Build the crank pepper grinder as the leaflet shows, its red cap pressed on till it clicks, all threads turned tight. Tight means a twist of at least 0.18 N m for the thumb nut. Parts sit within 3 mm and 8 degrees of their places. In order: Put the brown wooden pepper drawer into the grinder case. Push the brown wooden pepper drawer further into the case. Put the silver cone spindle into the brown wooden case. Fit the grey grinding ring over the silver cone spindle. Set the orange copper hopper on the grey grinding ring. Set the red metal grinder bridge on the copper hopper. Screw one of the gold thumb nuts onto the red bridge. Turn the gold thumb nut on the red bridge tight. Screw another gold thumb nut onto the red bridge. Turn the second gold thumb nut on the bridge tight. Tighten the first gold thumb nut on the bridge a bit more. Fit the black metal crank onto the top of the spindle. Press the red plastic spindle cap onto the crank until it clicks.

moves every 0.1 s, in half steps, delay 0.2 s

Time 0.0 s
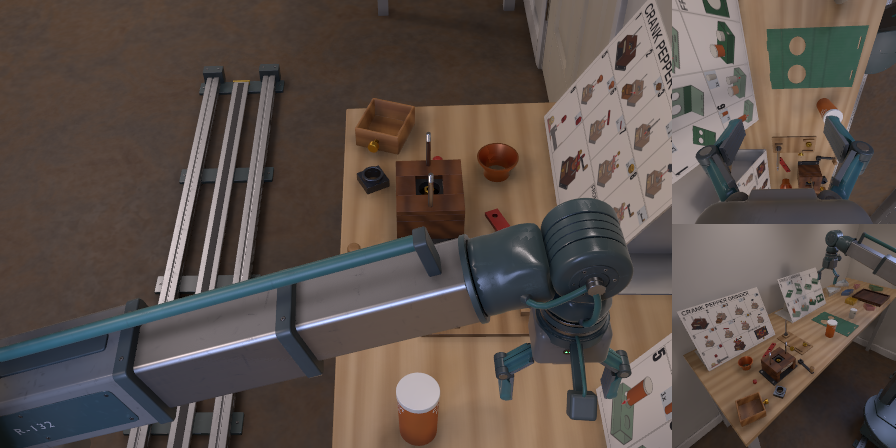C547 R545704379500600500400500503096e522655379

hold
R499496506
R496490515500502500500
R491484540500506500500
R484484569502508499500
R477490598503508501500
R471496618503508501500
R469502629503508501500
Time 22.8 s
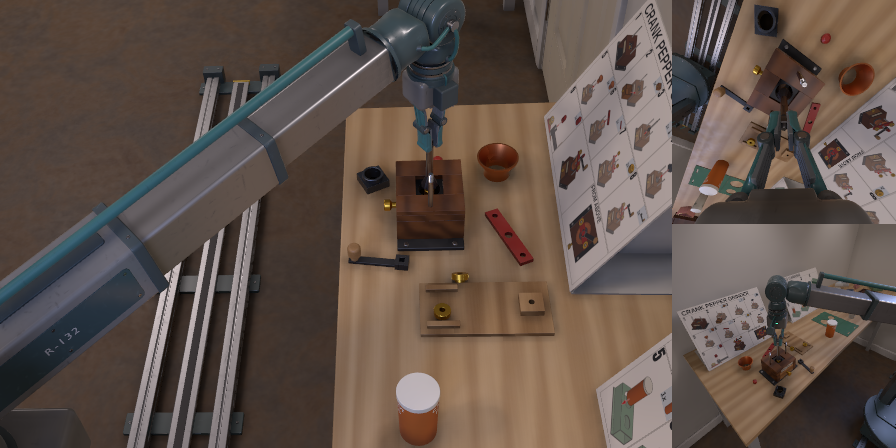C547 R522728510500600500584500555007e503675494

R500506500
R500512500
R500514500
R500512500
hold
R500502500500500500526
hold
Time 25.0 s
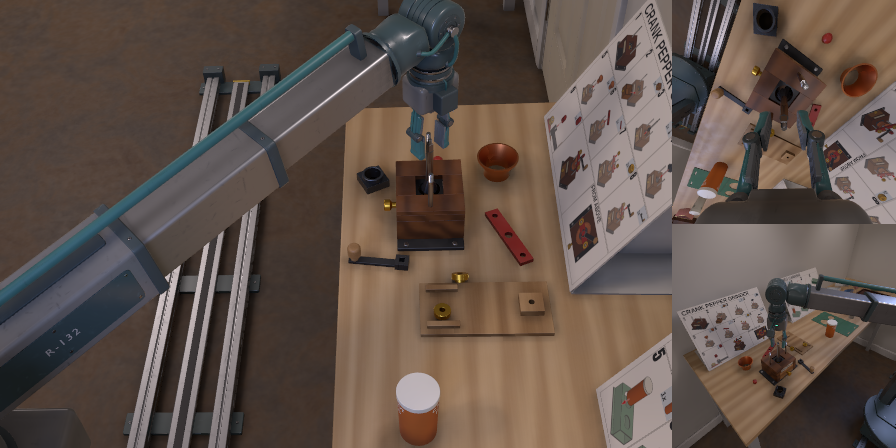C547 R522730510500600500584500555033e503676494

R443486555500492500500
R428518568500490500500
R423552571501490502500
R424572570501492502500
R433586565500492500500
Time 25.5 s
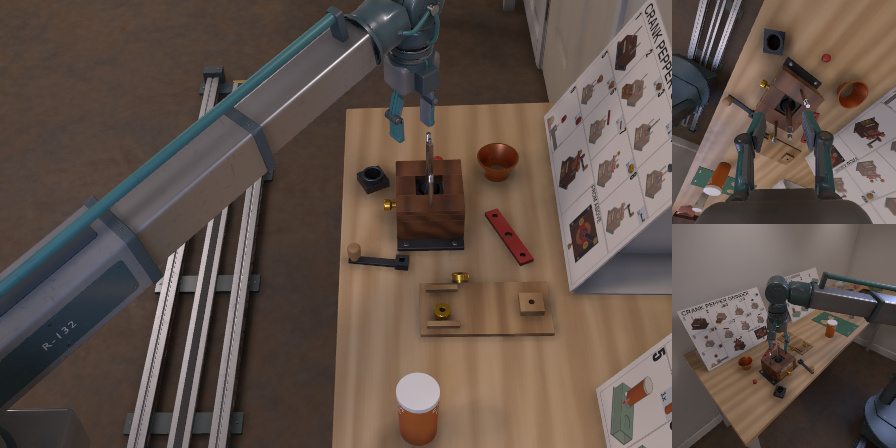C547 R512727519500600499581500558056e493676504

R442596556500492500500
R456598542
R474594525502496499500
R486576512
R495552503
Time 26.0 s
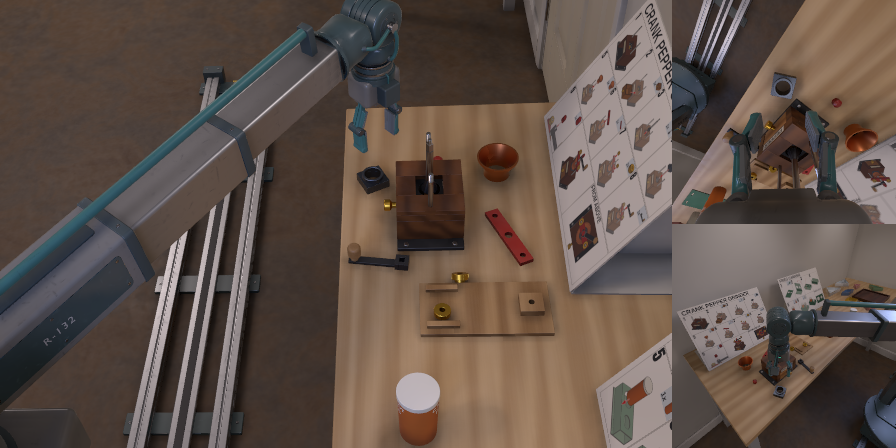C547 R500746531500600499578500563055e483693513

R498530501
R500512500
hold
hold
R500508500
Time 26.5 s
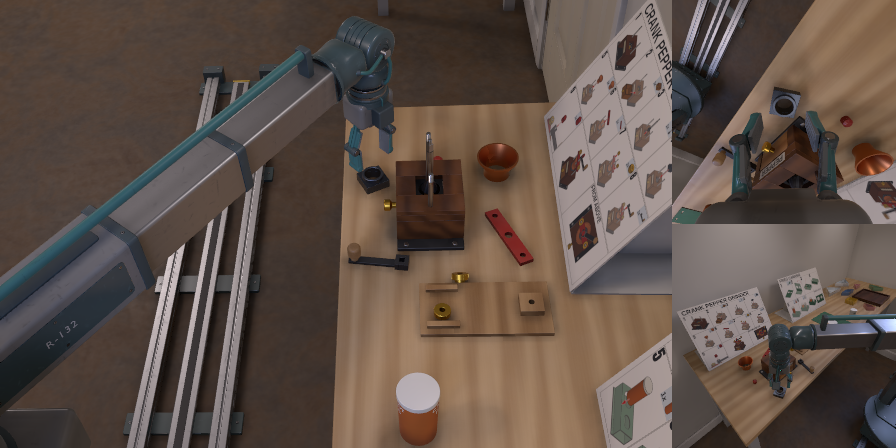C547 R498755532500600500577500563055e482699513

R500518500
R500534500
R500544500
R500544500
R500534500
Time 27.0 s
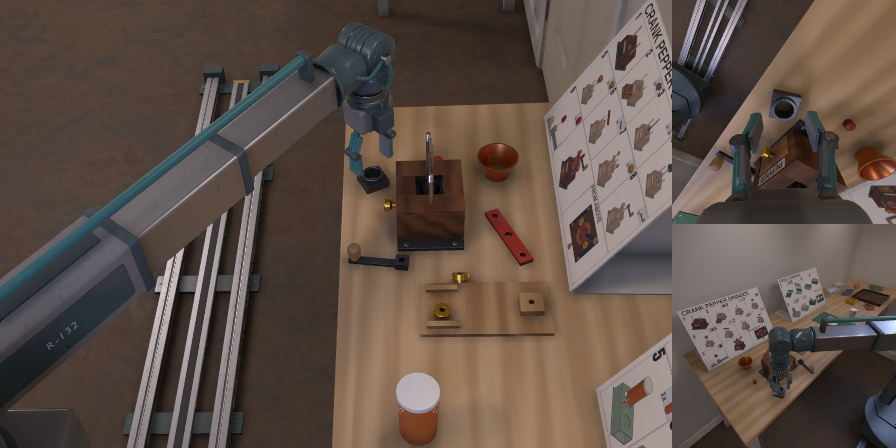C547 R498759532500600500578500563055e482703513

R502522499
R500514500
hold
R500502500
R500500500500500500470
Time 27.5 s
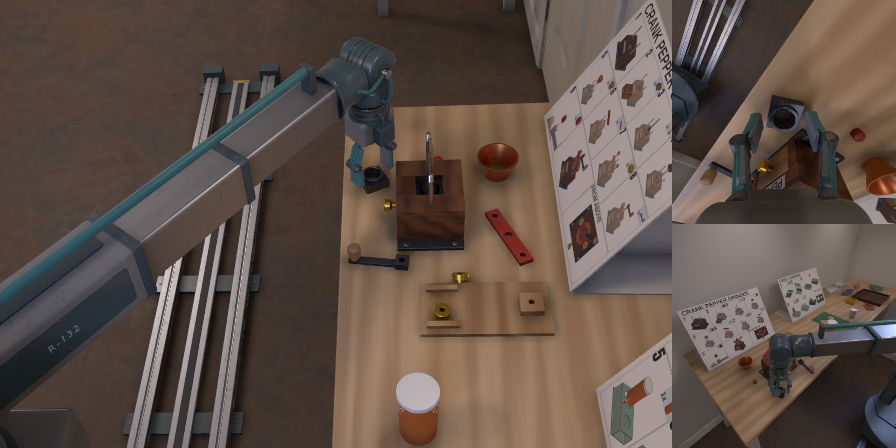C547 R499764532500600500578500563055e482707513

hold
hold
hold
hold
hold
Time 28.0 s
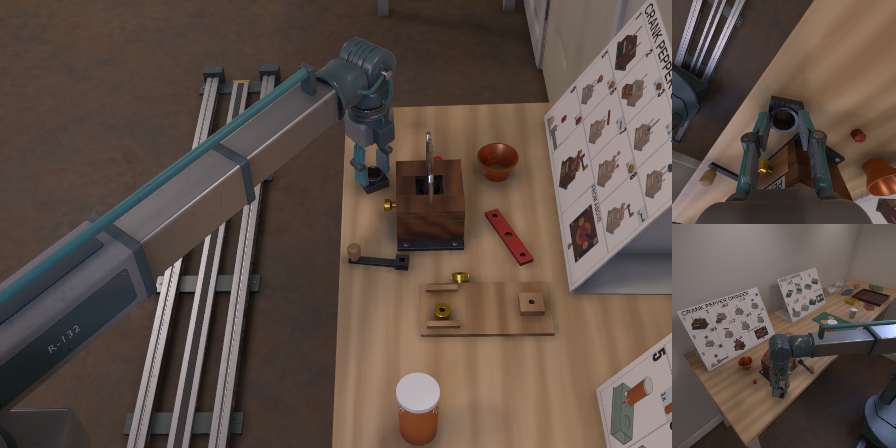C547 R499764532500600500577500563036e482707513

hold
hold
R500486500
R502470499
R504438495500504500500
R507410493500508500500
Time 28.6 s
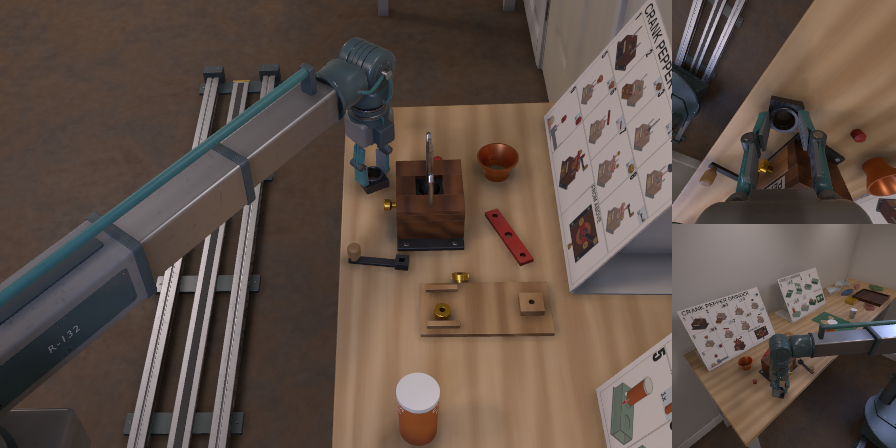C547 R499763532500600500577500563036e482706513

R514384485500512500500
R522372478501514502500
R530368470500518500500
R539370464500520500500
R547376456498524501500
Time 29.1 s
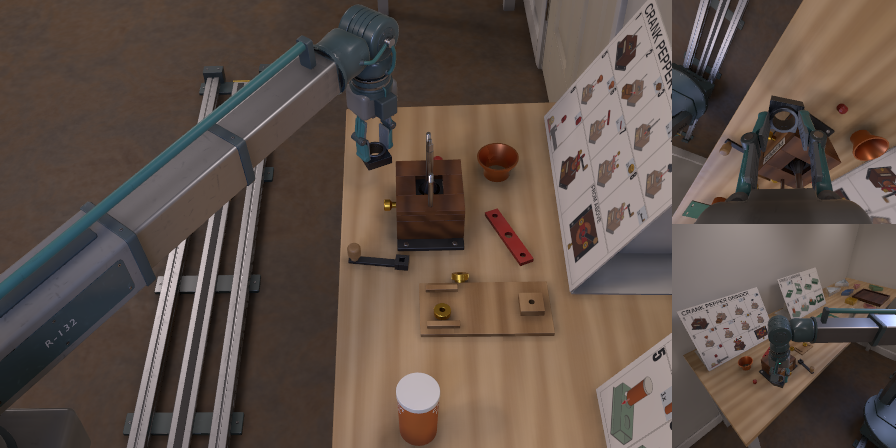C547 R501743529500600500582500558036e485686510

R556382448498526501500
R566394436500532500500
R571412430500536500500
R570462431500538500500
R563518440500536500500
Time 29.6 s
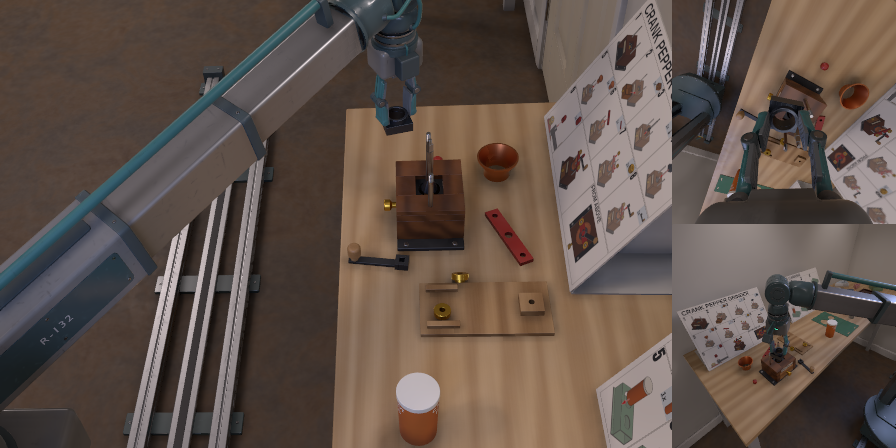C547 R512718519500600500591500541036e496665501

R542574459500526500500
R523610480
R507624493
R502618499499502498500
R500594500
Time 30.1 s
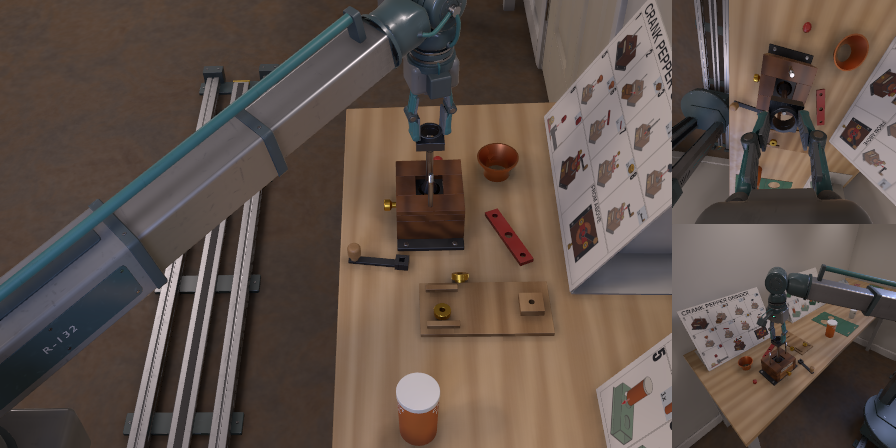C547 R522727510500600500597500523036e504677493

R499564498
R499536498
hold
R500504500
hold
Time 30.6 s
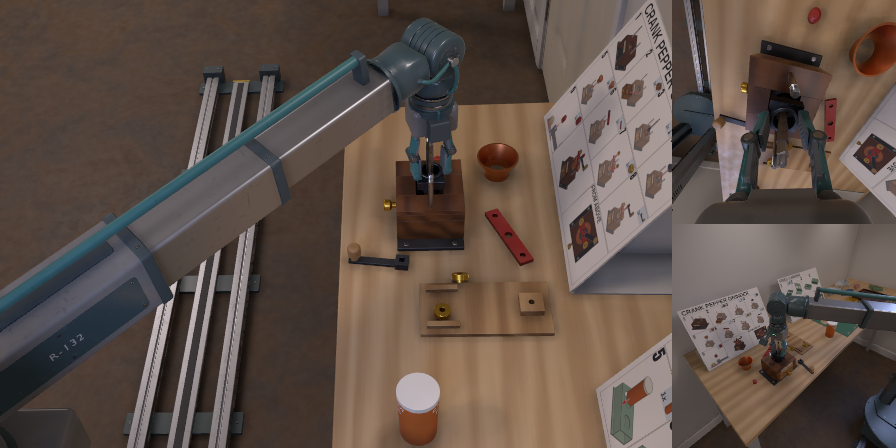C547 R522743509500600500598500522036e503689493

hold
R497502502
R496506505
R496508505
R498510501
R500510500
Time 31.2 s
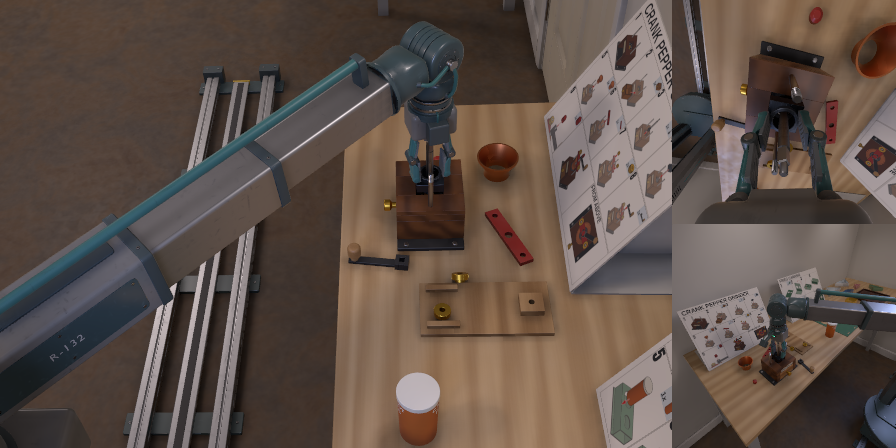C547 R522744510500600500598500522036e503690494

R500510500
R500508500
hold
hold
hold
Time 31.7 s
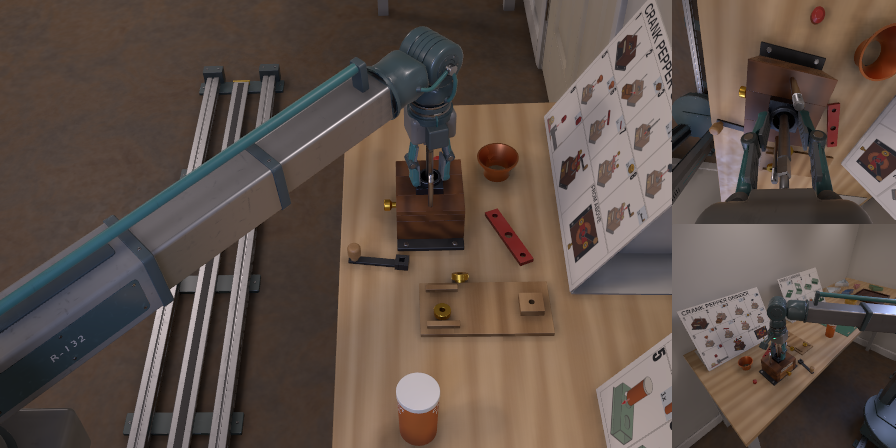C547 R522747510500600500598500522036e503692494

R500502500
R500506500
R500506500
R500506500
hold
R500502500500500500517
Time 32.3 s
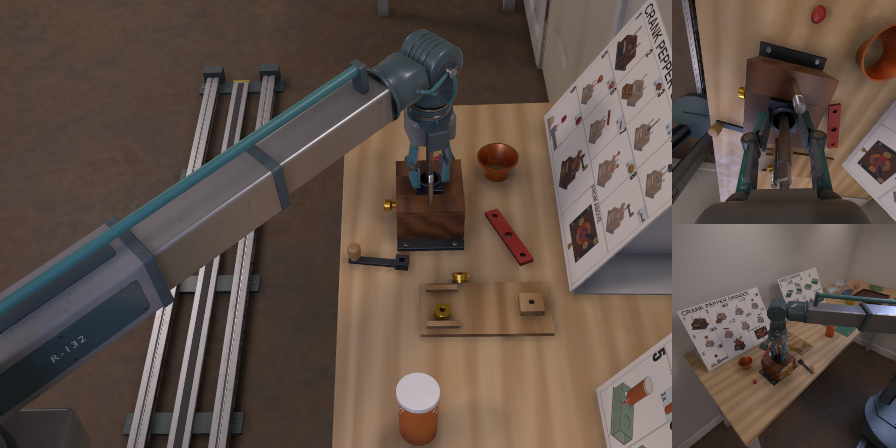C547 R522748510500600500598500522036e503692494

hold
hold
hold
hold
hold
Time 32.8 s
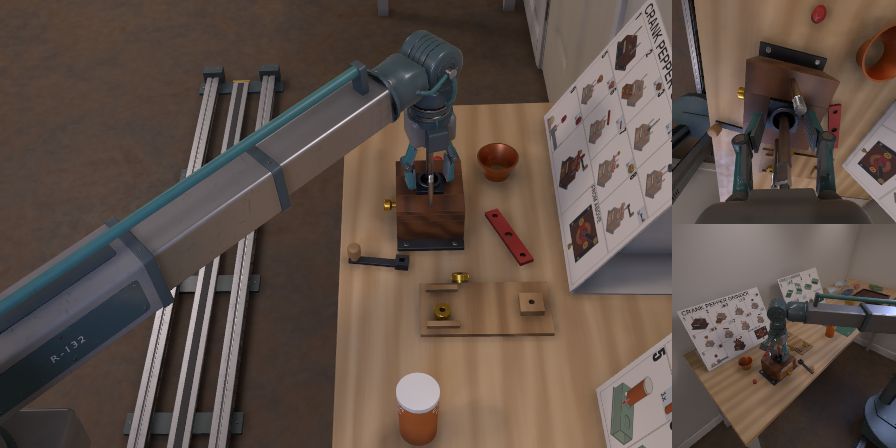C547 R522748510500600500598500522053e503693494

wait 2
R500486500
R500468500
R500436500500496500500
R504408502500490500500
R511386509500480500500
R523380516500472500540
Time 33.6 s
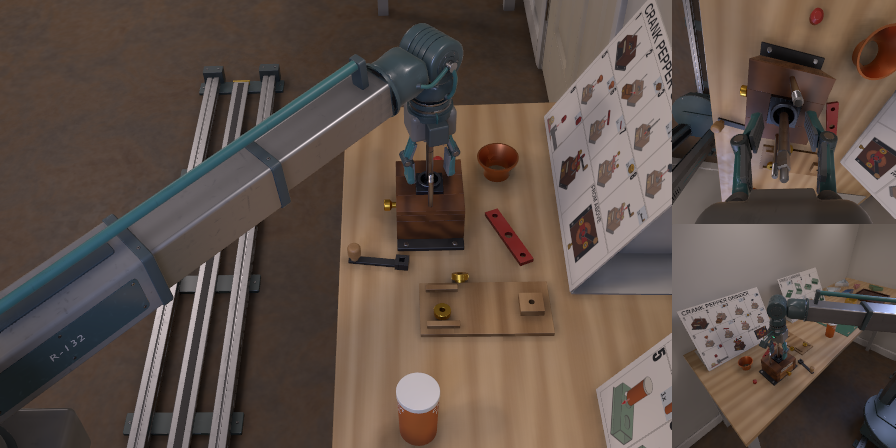C547 R522741510500600500597500523054e503685494

R535402527500462500540
R545432535500456500540
R554470541500452500540
R559498545500450500537
R560526546500450500500
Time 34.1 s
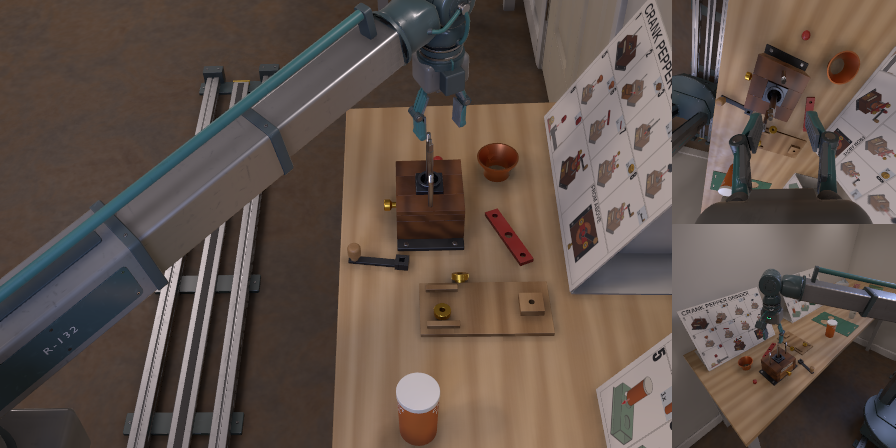C547 R528721515500600500589500546065e510669500

R561544548500450500500
R561560548500450500500
R561572548500450500500
R560584546500450500500
R558592543500450500500
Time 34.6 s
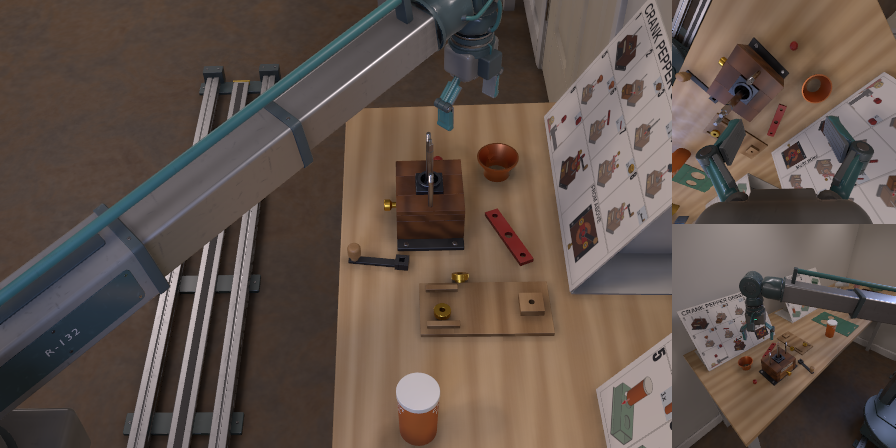C547 R542730525500600500564500577096e523676509

R553598539500452500500
R545596535500454500500
R532582526500464500500
R520560515500474500500
R509536506502484499500
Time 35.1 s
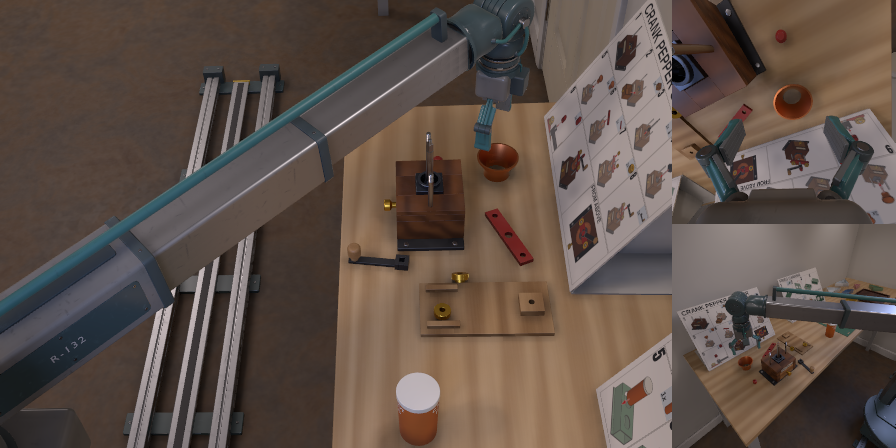C547 R552747533500600500537500593096e533693518

hold
hold
R500500500500500500500
hold
hold
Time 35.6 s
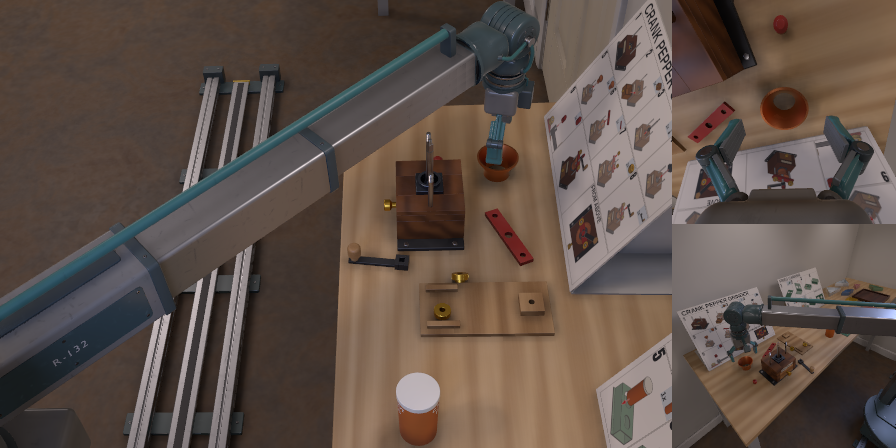C547 R553753534500600500529500596096e534698518

R500508500
R500518500
R500534500
R500544500
R500544500
R500534500
R500522500
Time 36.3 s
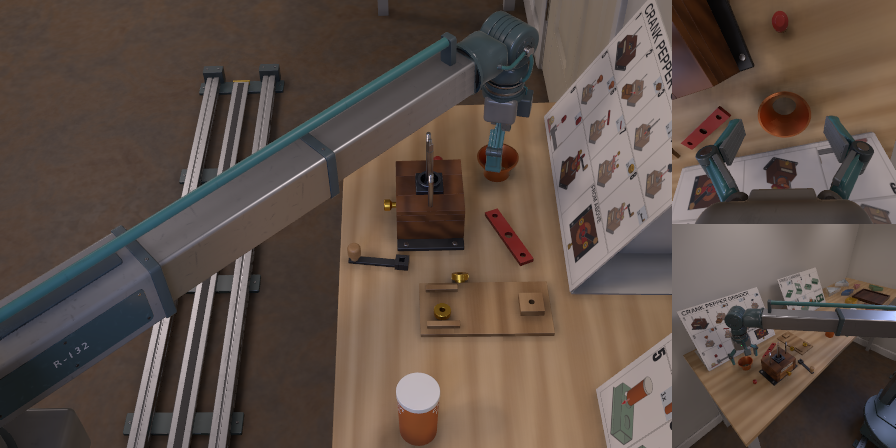C547 R553760534500600500529500596096e534703518

R500514500
hold
hold
R500500500500500500463
hold
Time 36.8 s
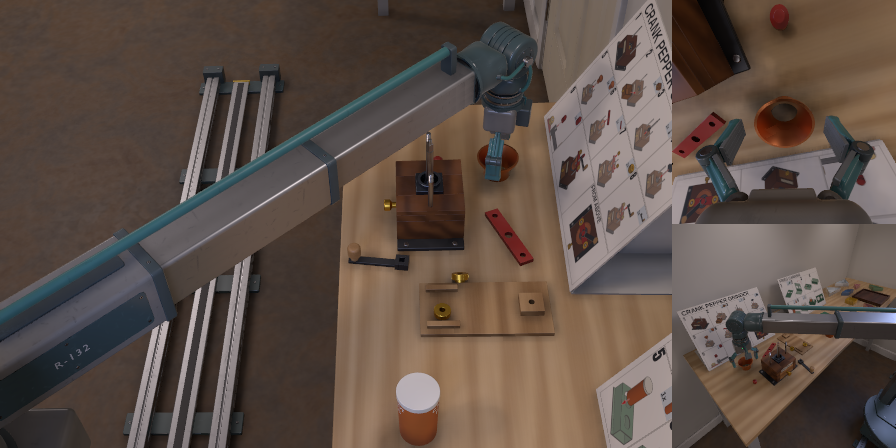C547 R553763534500600500529500596096e534706518

hold
hold
hold
hold
hold
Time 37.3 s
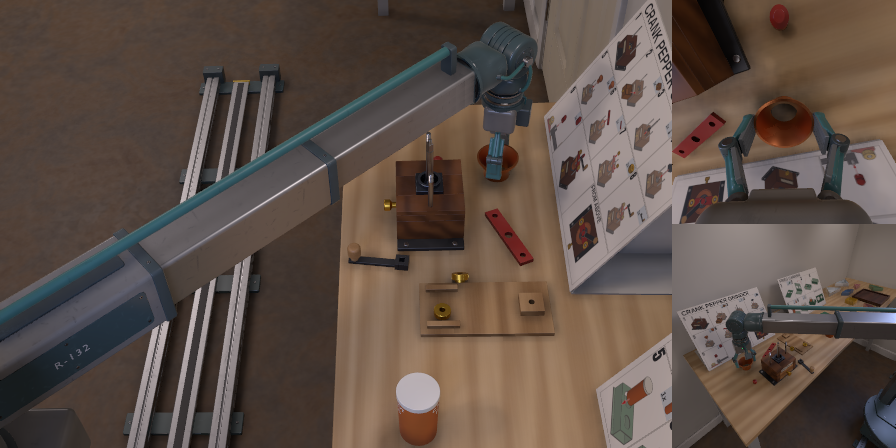C547 R553763534500600500529500596070e534706518

hold
R499488498500492500500
R494472494500484500500
R481444486500468500500
R470418477500456500500
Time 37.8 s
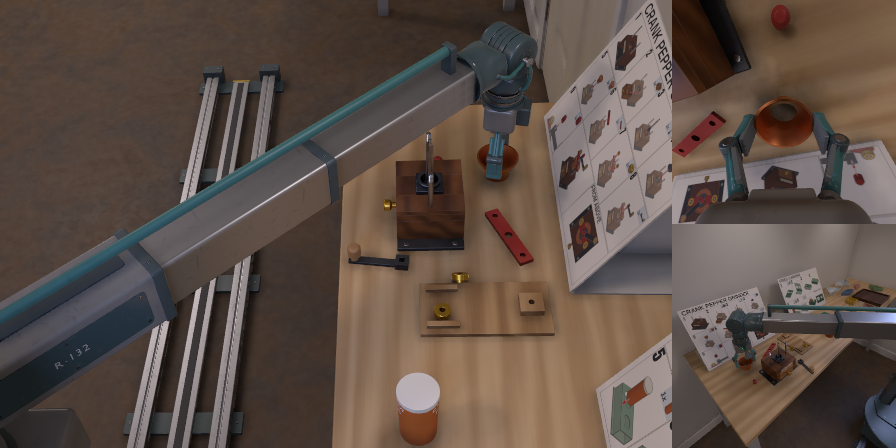C547 R553761534500600500525500597070e534705518

R456396467500446500500
R447384461500442500500
R442380457500440500500
R440380454500440500500
R439382452500438500500
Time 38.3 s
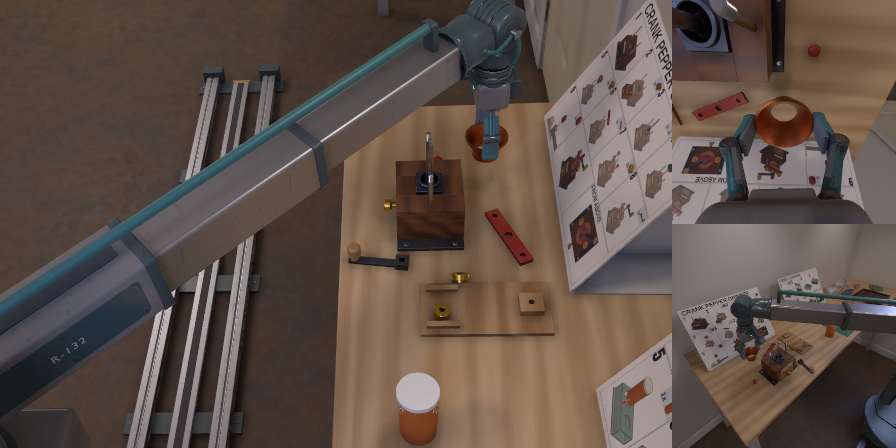C547 R545741528500600500489500599070e525686511

R435384450500436500500
R431388448498430501500
R427398445498426501500
R427432445498420501500
R434476448500420500500
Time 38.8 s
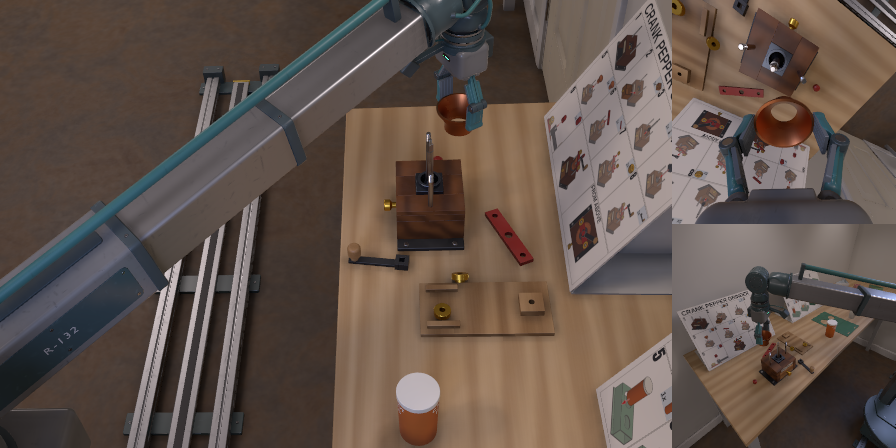C547 R531717517500600500444500583070e512665501

R454540464500438500500
R475588481500460500500
R491616494500480500500
R497618499
R499594498
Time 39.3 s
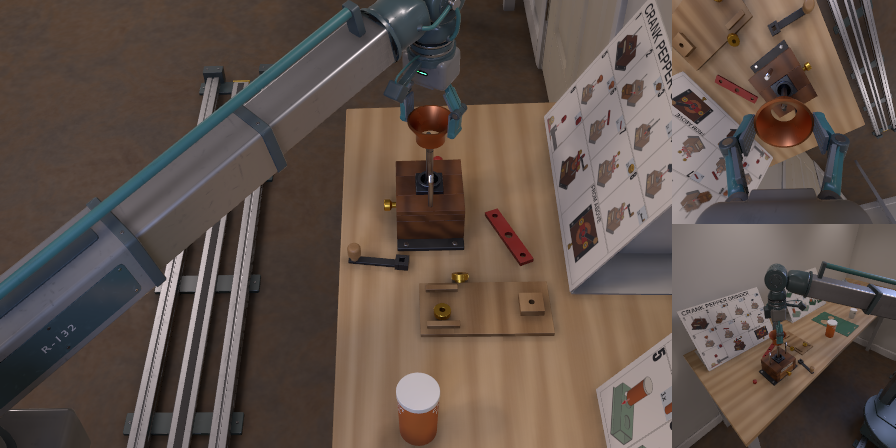C547 R522725510500600500416500554070e503672494

R500566500
R500536500
R500516500
hold
hold
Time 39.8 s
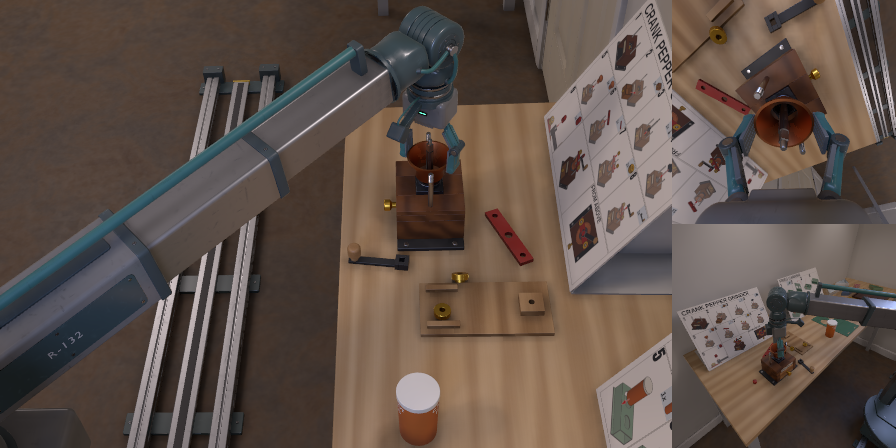C547 R522738510500600500415500553070e503684494

hold
R500504500
R500506500
R500510500
R500510500
R500510500
R500510500
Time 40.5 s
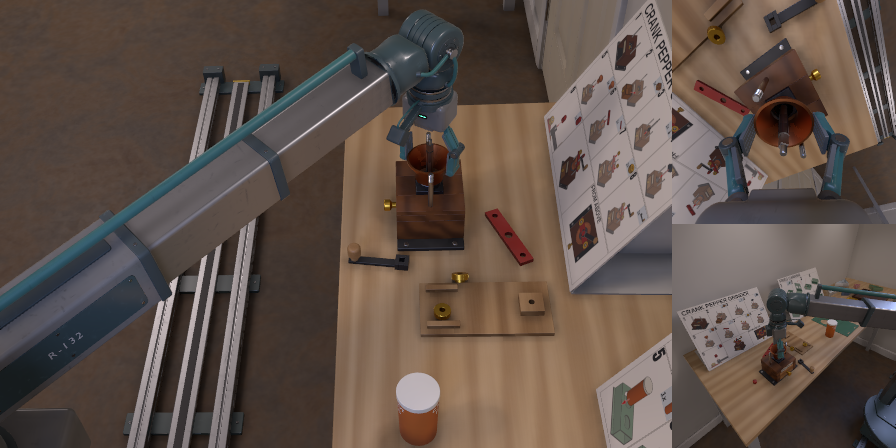C547 R522740510500600500415500553070e503686494

R500508500
hold
hold
hold
R500502500
